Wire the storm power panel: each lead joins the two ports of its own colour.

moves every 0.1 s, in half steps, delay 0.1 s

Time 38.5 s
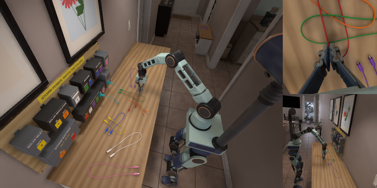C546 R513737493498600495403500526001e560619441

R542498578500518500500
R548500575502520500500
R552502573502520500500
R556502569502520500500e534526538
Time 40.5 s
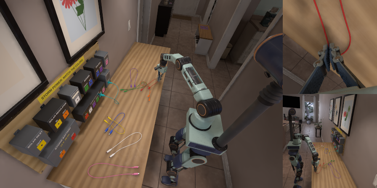C546 R563744541496600497431499572001e584640465

R494464492502502502500
R487432487506502504500
R483416483508500506500
R483418481508500506500
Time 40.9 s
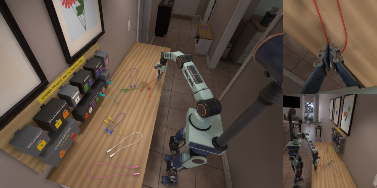C546 R561734539494600500431495573001e584627460

R481422477506500506500
R476426473506500504500
R470430468506500504500
R468432464506500506500
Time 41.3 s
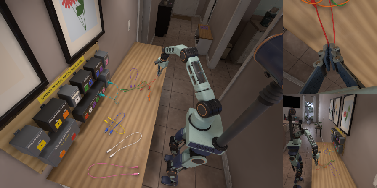C546 R556717533490599507432488572001e583611450

R464436458508500506500
R461440454508500506500
R457440454506500506500
R458440458506500506500
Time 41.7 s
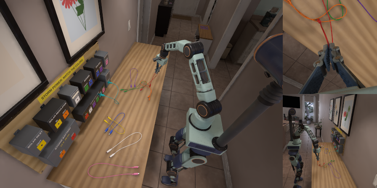C546 R549705525486598513432481571001e583600441

R458438460506498504500
R460438460506498504500
R462432466506500506500
R468430474504500504500
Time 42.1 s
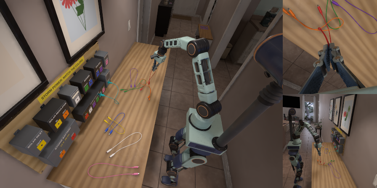C546 R539689515482597519433474569001e584589426

R475426479504500504500
R477422487504500504500
R481418491504500504500
R482416493506500504500
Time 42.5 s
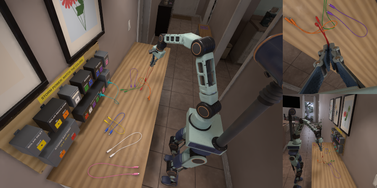C546 R533672511479595522434469568001e585584419

R482418493506500504500
R482418493504500504500
R482416493504500504500
R484422495504500504500
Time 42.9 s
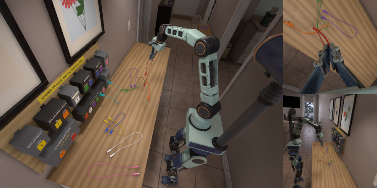C546 R529654509477594526435465567001e587581414

R490452497504500502500
hold
R500500500
hold
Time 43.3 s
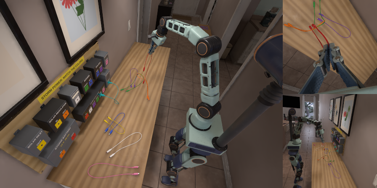C546 R527645508476593528435463566001e587581413

hold
hold
hold
hold
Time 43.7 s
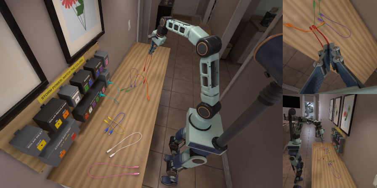C546 R528645508476593528435463566001e587581412

hold
hold
hold
hold
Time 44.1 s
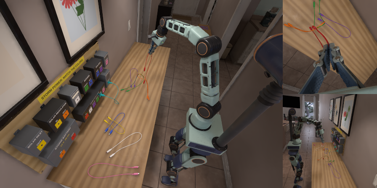C546 R528645508476593528435463566001e587581412

hold
R517532517500498500500
R534564532500496500500
R540576540500494500500e512510529
R540572536500494500500
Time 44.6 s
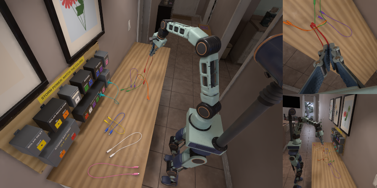C546 R531652512475593528434463565001e588582415

R538574532500494500500
R536576532500494500500
R536580530500494500500
R536578528500494500500
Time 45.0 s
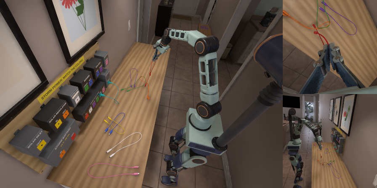C546 R539669519474593526431463562001e589585422

R534578526502492500500
R531580524500492500500
R532582526500492500500
R532580530500492500500
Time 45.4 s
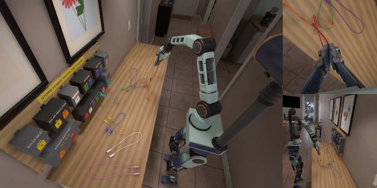C546 R548689526472593524427463558001e591592434

R532576534502492500500
R534574536502494500500
R534572538500494500500
R532572538500494500500
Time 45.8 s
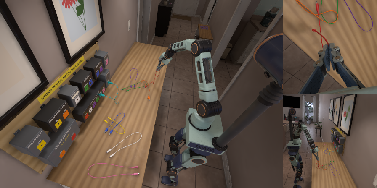C546 R554704533471593523424463554001e593598442

R530574538500494500500
R528578538502494500500
R526578537502496500500
R524578535502496502500
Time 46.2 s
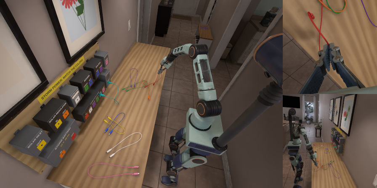C546 R561721542470593521421463550001e597610454

R520574531502496502500
R518570527500498500500
R511556517
R509544510
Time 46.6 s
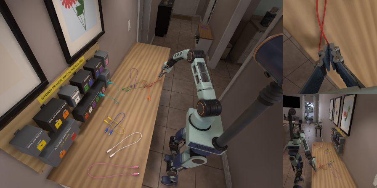C546 R565739549469593520420463548001e600627464

R504524506502500500500
hold
hold
hold
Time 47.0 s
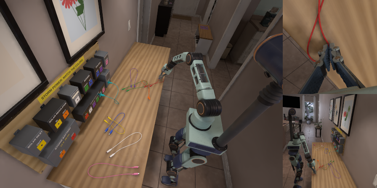C546 R566743550469593521420463547001e600629465

hold
hold
hold
R500498500
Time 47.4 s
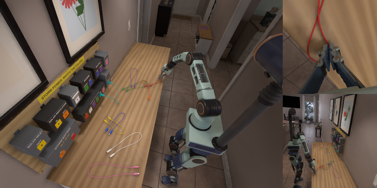C546 R566743550469593521420463547001e600629465

hold
hold
hold
hold
R500500500500500500528
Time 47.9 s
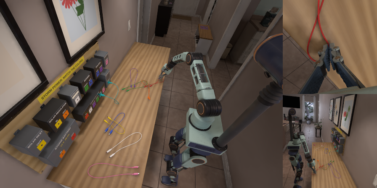C546 R566743550469593521420463547001e600629465

hold
hold
hold
hold
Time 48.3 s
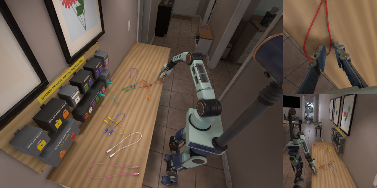C546 R566743550469593521420463547030e600629465

hold
R500486500
R500460500
R485446487498502498540
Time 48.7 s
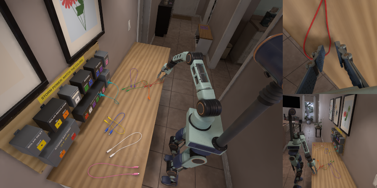C546 R566739550469593521420463547030e600627464

R460454464492506496540
R435468444488510495540
R424476432486512493540
R420478428486514493530
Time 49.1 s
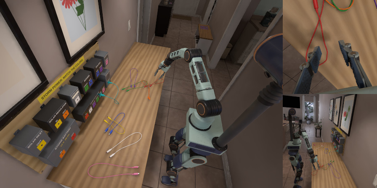C546 R556732541473595517422468554056e593619459

R418476427486514493500e440474463
R420478428484514493500
R416478427484514493500
R435484444488510495500
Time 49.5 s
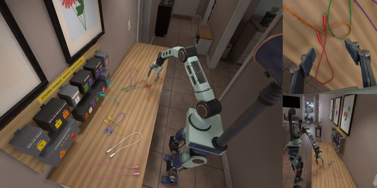C546 R536726523480598507428481567080e576613448

R470494474
hold
R502500502498500500500
hold
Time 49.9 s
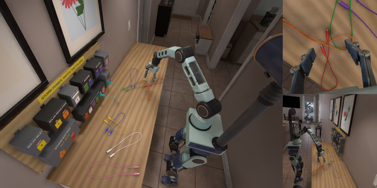C546 R532725520481598505429483569080e574612446

hold
R492494468503470488460
R482490437509440477460
R473486421511430473460
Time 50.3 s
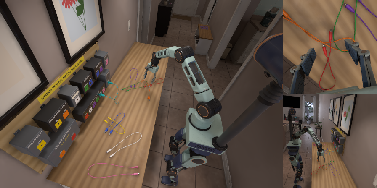C546 R531724515487599504419487557076e572612445

R476486423508430471460
R478486427508432471472
R476488429508432471500
R474488429508432471500
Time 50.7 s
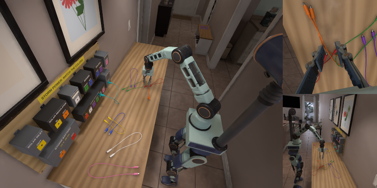C546 R525721496506599511400506500030e563603430

R470490432506430472500
R470492434506432472500
R468494434508432471500
R466494434508432471500
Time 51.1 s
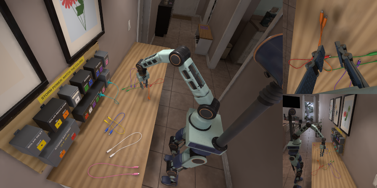C546 R519719481518595524418528450030e556600417

R464494438506432472500
R463498440506432472500e482494457
R461498440509432473500
R461498440509434473500
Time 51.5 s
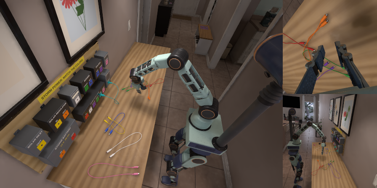C546 R510718468521589541462546420030e552598406

R459500440508434471500
R455502442510434471500
R455502442510434471500
R453502443512436471500
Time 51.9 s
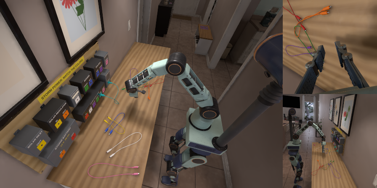C546 R501718455515581557516555418030e548599395

R451504443514434469500
R449504447514436471500
R449504447514436471500
R447506443516436471500
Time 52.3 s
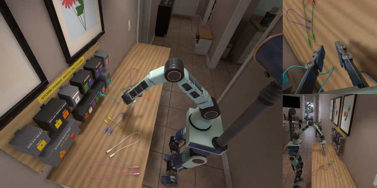C546 R490719443500572569565553445030e544601385

R443508443516436471500
R439508443518436471500
R439508445520438471500e486520469
R437510445522440473500
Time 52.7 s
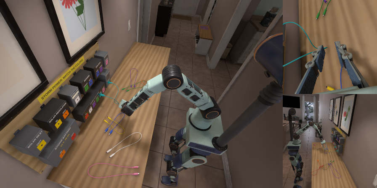C546 R476721430481564574592539490030e541605376

R433512446524438473500
R431512446527438474500
R431512446527438474500
R435516448525444477500
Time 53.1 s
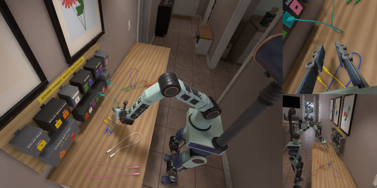C546 R461723418458556572590516541030e538611369

R441524455521450479500
R460544468513464485500
R483556487506484496500
R496538496502494500500
